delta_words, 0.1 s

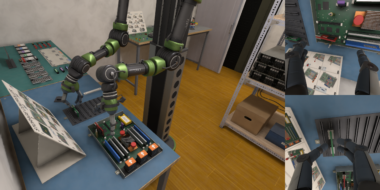R -350 629 791, -1 100 0, 77 0 64, 22, tips 0 -20 146, 12 19 147, -12 19 147. L -138 575 606, -26 96 11, 59 25 -77, 126, tips 0 75 145, 12 -74 147, -12 -74 146. Base. Camera 702, 4 57 82, 100 -7 0

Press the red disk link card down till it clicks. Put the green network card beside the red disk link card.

R right 0 open 1t500501500i500500500m500500500 L left 46 down 19 away 56 tipaway 0t500499500i500500500m500500500 B500500500
